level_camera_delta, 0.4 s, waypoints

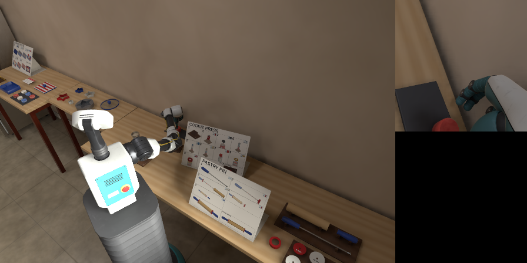R -236 1305 1657, -1 100 0, -11 0 99, 57, tips 15 11 124, 24 83 125, 6 83 125, -10 41 66, -21 39 60. Base. Camera 1380, -4 64 77, 100 6 0

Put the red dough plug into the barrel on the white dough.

R506537500501501499501t500500500i500500500m500500500r500500501l499500500 B500500500
